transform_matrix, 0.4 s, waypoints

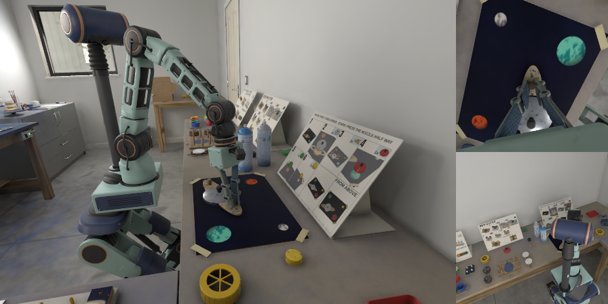R 364 -262 861, 8 -10 -99, -82 -58 -1, 14. Base. Camera 254 -898 1256, 15 93 -34, 99 -17 -3
matrix: 0.572 -0.816 0.078 0.364 -0.810 -0.578 -0.102 -0.262 0.129 -0.005 -0.992 0.861; gripper: 0.014
base: 0.000 0.000 0.000

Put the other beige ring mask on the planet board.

matrix: 0.572 -0.816 0.079 0.362 -0.810 -0.578 -0.102 -0.257 0.129 -0.006 -0.992 0.855; gripper: 0.034
base: 0.000 -0.001 0.000
